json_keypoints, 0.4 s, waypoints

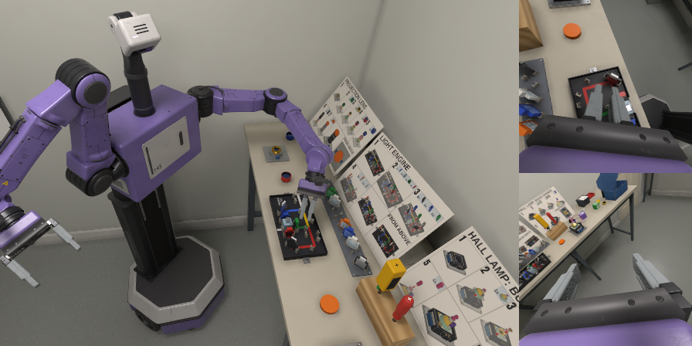R 245 -473 326, 87 2 -50, -4 -99 -11, 94. L 604 134 122, 18 -64 -75, -96 -27 0, 16. Base. Camera 817 -581 1000, -36 63 -69, 85 53 5
{"right": {"points": [140.9, -475.8, 385.5, 247.1, -416.6, 332.0, 242.7, -529.9, 319.4]}, "left": {"points": [583.1, 210.7, 212.2, 586.9, 129.6, 121.9, 621.7, 139.2, 122.0]}, "base": [0.0, 0.0, 0.000]}

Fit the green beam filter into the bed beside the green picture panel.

{"right": {"points": [140.7, -476.2, 385.3, 246.9, -417.1, 331.8, 242.5, -530.3, 319.2]}, "left": {"points": [551.4, 299.6, 205.4, 597.1, 225.3, 121.0, 623.3, 250.2, 121.0]}, "base": [-0.1, 0.0, 0.000]}
